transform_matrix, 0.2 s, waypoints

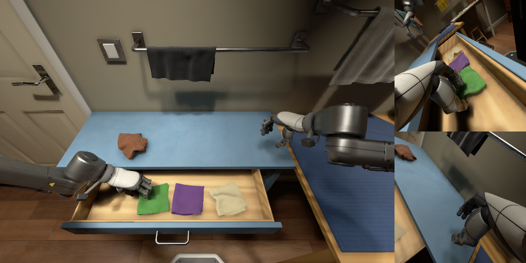R 530 -274 948, 11 6 -99, 88 47 12, 47, tips 13 19 134, 25 83 136, 7 83 135, -11 83 132. L 399 233 758, 0 -10 -99, -1 99 -10, 38, tips 14 -24 134, 25 -78 135, 7 -78 135, -11 -79 132. Base. Head 0 47. Camera 134 0 1411, 68 0 -73, 0 -100 0
right matrix: -0.470 0.876 0.109 0.530 0.882 0.467 0.060 -0.274 0.001 0.124 -0.992 0.948; gripper: 0.047; thumb: 0.013 0.019 0.134; index: 0.025 0.083 0.136; middle: 0.007 0.083 0.135; ring: -0.011 0.083 0.132
left matrix: -1.000 -0.010 0.002 0.399 -0.011 0.995 -0.101 0.233 -0.001 -0.101 -0.995 0.758; gripper: 0.038; thumb: 0.014 -0.024 0.134; index: 0.025 -0.078 0.135; middle: 0.007 -0.078 0.135; ring: -0.011 -0.079 0.132
base: 0.000 0.000 0.000
head: -0.001 0.820

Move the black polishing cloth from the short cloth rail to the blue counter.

right matrix: -0.470 0.876 0.109 0.529 0.882 0.466 0.061 -0.275 0.002 0.125 -0.992 0.949; gripper: 0.048; index: 0.025 0.082 0.135
left matrix: -1.000 -0.009 -0.001 0.401 -0.009 0.992 -0.127 0.230 0.002 -0.127 -0.992 0.792; gripper: 0.046; thumb: 0.013 -0.018 0.134; index: 0.025 -0.083 0.135; middle: 0.007 -0.083 0.135; ring: -0.011 -0.083 0.132
head: -0.003 0.821
